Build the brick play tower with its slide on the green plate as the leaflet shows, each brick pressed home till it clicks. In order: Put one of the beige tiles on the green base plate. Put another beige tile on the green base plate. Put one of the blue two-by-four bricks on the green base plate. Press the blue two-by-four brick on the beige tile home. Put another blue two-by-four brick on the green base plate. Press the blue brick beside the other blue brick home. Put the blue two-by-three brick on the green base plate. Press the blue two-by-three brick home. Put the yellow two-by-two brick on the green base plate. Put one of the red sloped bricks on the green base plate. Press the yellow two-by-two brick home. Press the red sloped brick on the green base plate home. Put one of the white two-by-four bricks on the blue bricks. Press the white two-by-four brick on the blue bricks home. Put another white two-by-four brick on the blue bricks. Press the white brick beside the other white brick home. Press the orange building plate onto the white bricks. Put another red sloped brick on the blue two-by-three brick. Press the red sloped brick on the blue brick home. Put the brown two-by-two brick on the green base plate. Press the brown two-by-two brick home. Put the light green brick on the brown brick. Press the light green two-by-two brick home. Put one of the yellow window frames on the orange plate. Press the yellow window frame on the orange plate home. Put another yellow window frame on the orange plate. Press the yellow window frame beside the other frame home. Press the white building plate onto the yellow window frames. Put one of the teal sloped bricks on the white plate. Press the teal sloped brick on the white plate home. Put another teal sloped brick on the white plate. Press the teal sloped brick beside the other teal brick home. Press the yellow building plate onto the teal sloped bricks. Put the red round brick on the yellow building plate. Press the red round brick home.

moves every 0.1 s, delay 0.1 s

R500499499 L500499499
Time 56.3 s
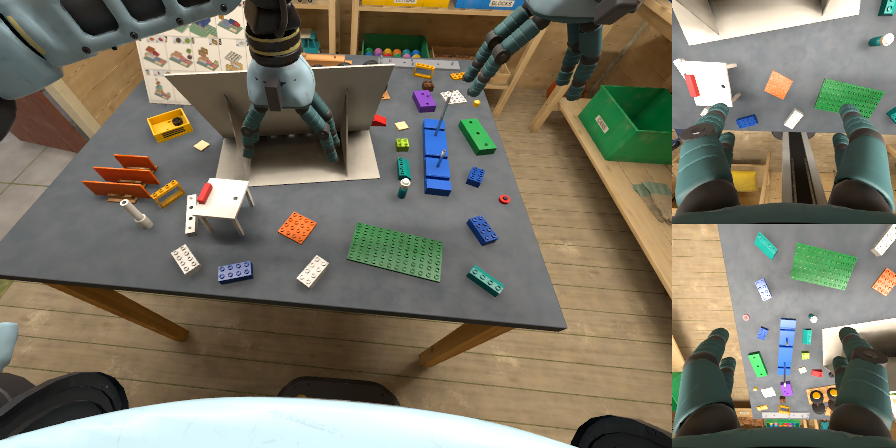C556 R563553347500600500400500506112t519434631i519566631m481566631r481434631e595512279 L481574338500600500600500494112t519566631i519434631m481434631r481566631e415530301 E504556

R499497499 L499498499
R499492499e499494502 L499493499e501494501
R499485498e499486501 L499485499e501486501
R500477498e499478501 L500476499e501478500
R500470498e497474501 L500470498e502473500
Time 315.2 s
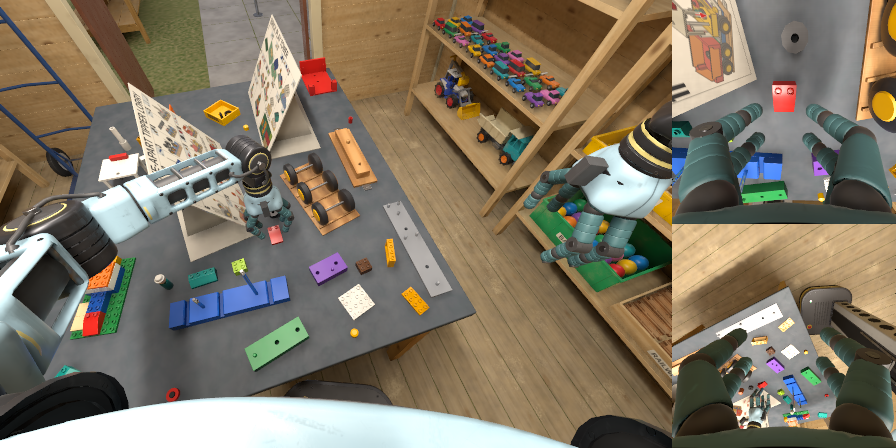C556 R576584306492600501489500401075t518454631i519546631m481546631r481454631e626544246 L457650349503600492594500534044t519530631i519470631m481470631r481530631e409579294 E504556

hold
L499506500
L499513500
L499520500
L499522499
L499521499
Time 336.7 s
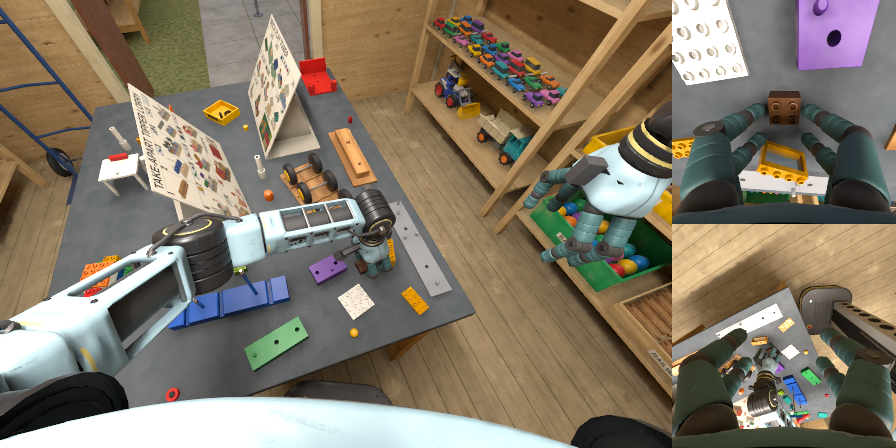C556 R576584306492600501489500401075t518454631i519546631m481546631r481454631e626544246 L520661331508600504455500589035t518526631i519474631m481474631r481526631e448590296 E504556

Li500504501m500503501r500497501
Lt500499500i500503500m500500501r500500501
Lt500488496i500520492m500518494r500482494
Lt500478491i500534482m500532484r500468484
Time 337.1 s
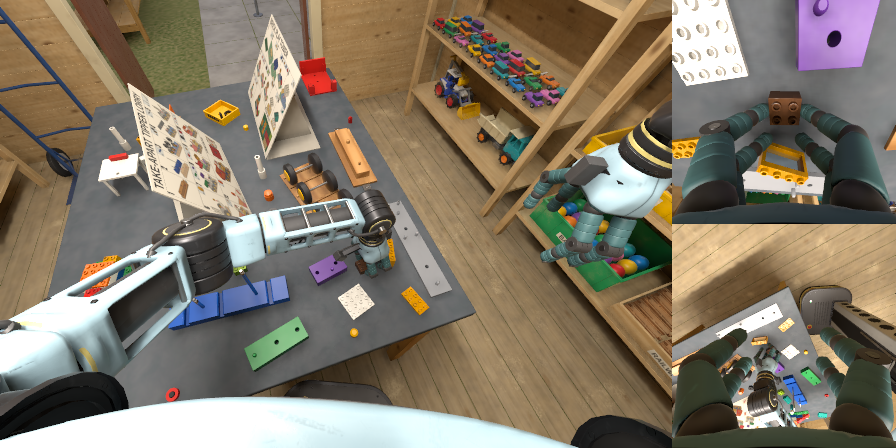C556 R576584306492600501489500401075t518454631i519546631m481546631r481454631e626544246 L520661331508600504455500589028t518523631i519478631m481480630r481520630e448590297 E504556

Lt500475488i500538478m500533480r500467480
Lt500475489i500537480m500521487r500479487
Lt500478491i500534483m500516491r500484491
Lt500480493i500532485m500514493r500486493
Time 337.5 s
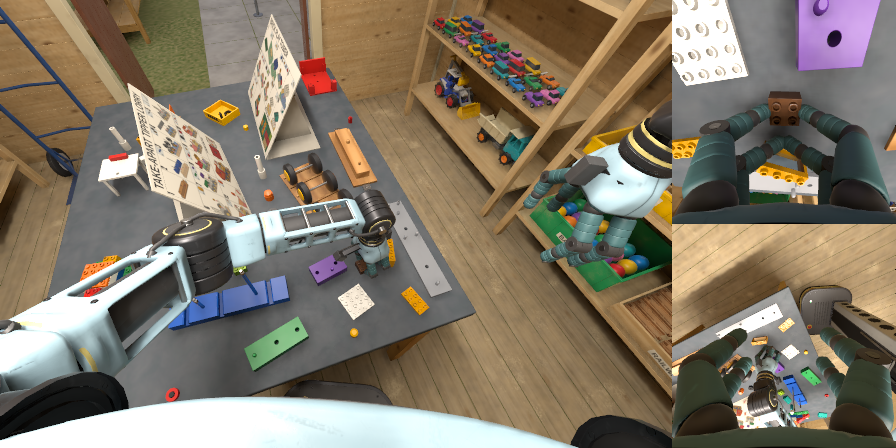C556 R576584306492600501489500401075t518454631i519546631m481546631r481454631e626544246 L520661331508600504455500589025t518521630i519480630m481495625r481505625e448590296 E504556

Lt500481494i500530486m500512494r500488494
Lt500483495i500528488m500511495r500489495
Lt500484495i500527489m500510496r500491496
L499497499t500485495i500524490m500507497r500493497
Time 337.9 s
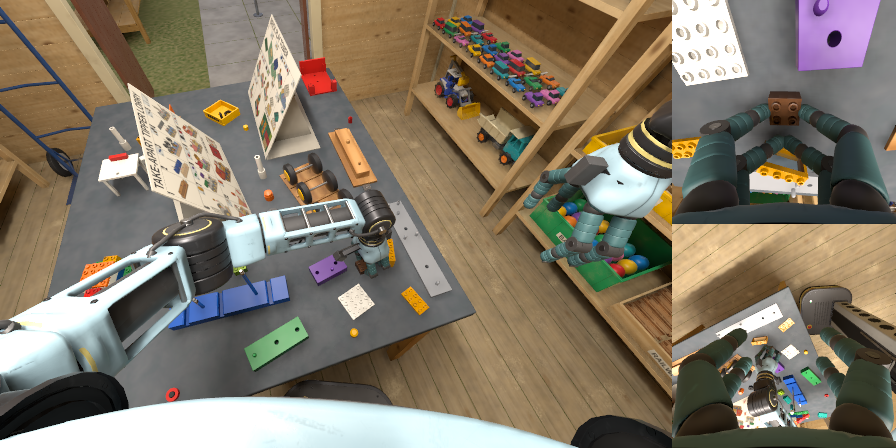C556 R576584306492600501489500401075t518454631i519546631m481546631r481454631e626544246 L520661331508600504455500589025t518521630i519480631m481494626r481506626e448590296 E504556

L499494499t500486496i500522491m500506497r500494497
L499484499t500488496i500520492m500504498r500496498
L498472499t500489497i500519493m500502499r500497499
L495458499500501500500i500518494m500502499r500498499
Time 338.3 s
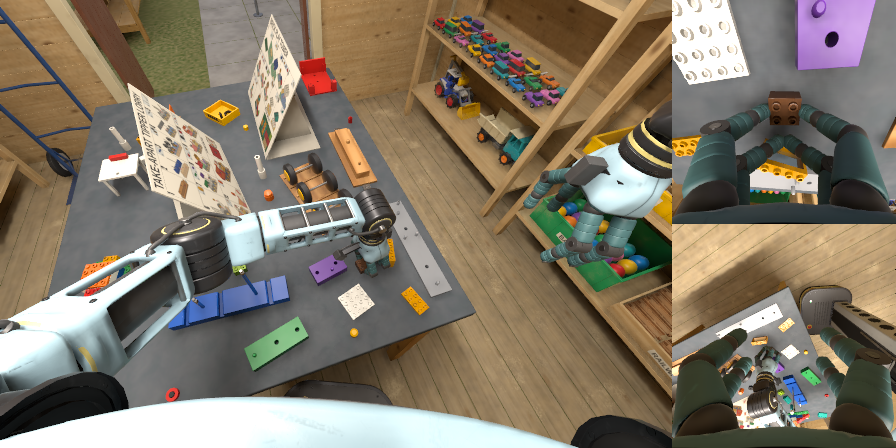C556 R576584306492600501489500401075t518454631i519546631m481546631r481454631e626544246 L520658331508600504455500589026t518522630i519480631m481494627r481506626e446589297 E504556

L492446499500502500500t500490497i500517494m500501499r500499499
L484437499500503500500
L475431498500504500500m500501500r500499500
L462433498500504500500
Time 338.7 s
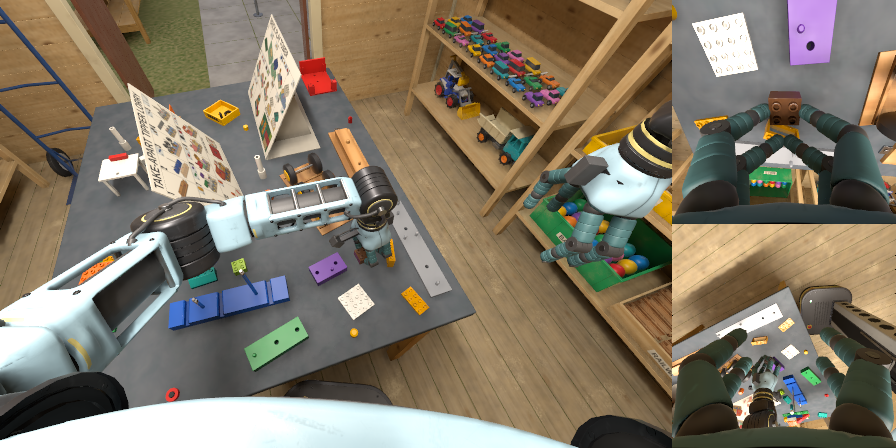C556 R576584306492600501489500401075t518454631i519546631m481546631r481454631e626544246 L517640331508600505457499590026t518522630i519479631m481493627r481507626e439582301 E504556

L450439498499504501500i500518494m500502499r500498499
L438451498499504501500
L429463497499504501500
L423476497499504501500
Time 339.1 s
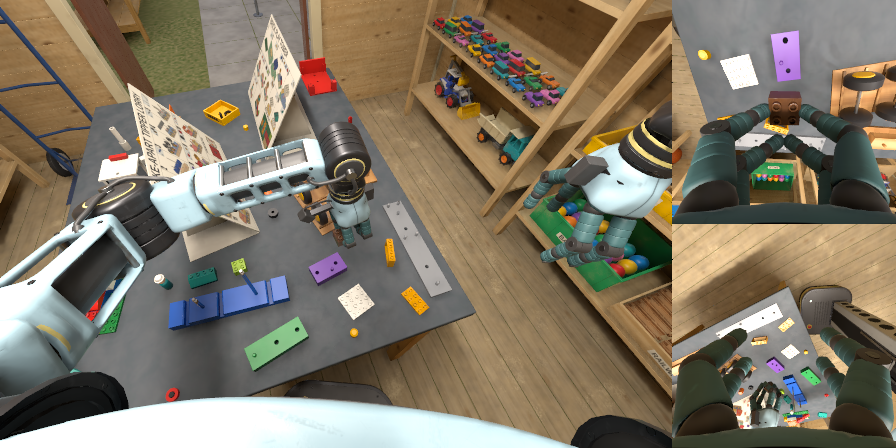C556 R576584306492600501489500401075t518454631i519546631m481546631r481454631e626544246 L500621330508600504461499592026t518522630i519479631m481493627r481507627e421576301 E504556

L419487496499504501500
L418495495499504501500
L418501492499504501500
L418505489500504501500
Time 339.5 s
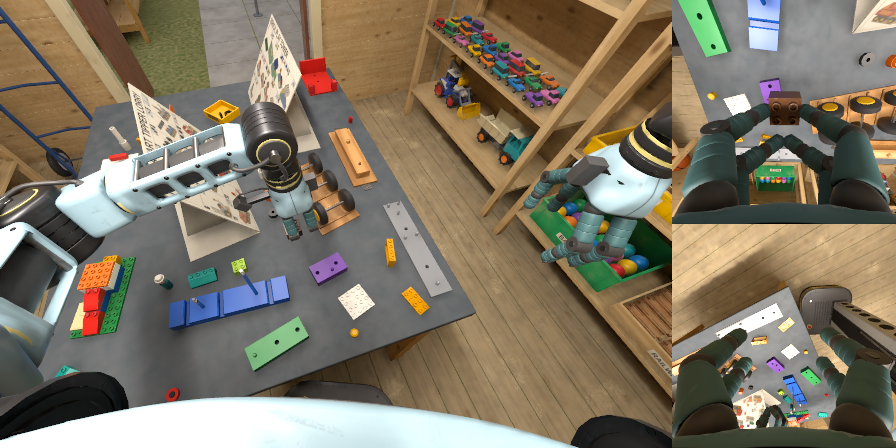C556 R576584306492600501489500401075t518454631i519546631m481546631r481454631e626544246 L474616329508600504465499594026t518522630i519479631m481493627r481507626e399572291 E504556

L419509486499504500500
L420512483499504500500
L421515481499504501500
L423517478500504501500
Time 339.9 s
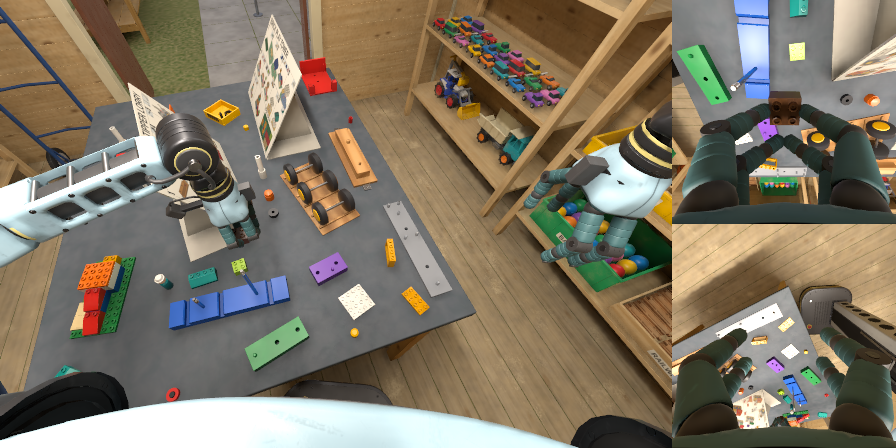C556 R576584306492600501489500401075t518454631i519546631m481546631r481454631e626544246 L447619324509600503469500595026t518522630i519479631m481493627r481507626e381565271 E504556

L424519475500504501500
L426520473500504501500
L427522470500504501500
L429524469500504501500
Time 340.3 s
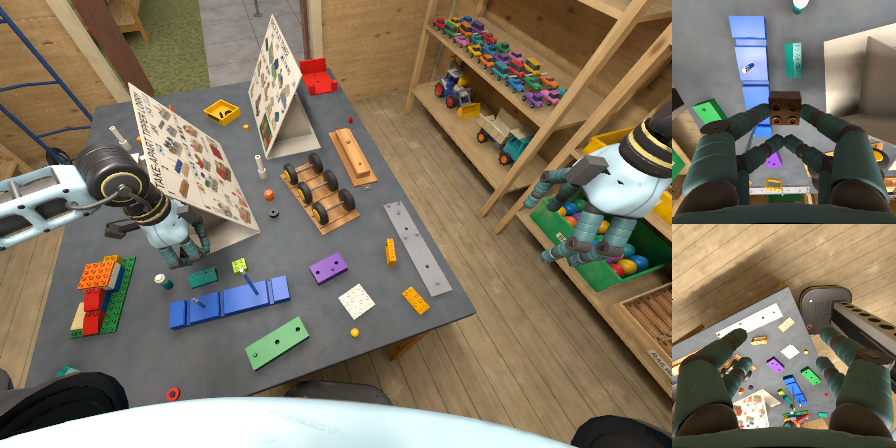C556 R576584306492600501489500401075t518454631i519546631m481546631r481454631e627544247 L422626316509600503474500597026t518522630i519479631m481493627r481507626e373552252 E504556

L430526467500503501500
L432526466500503500500
L432527465500504500500e502477473
L435526466500504501500
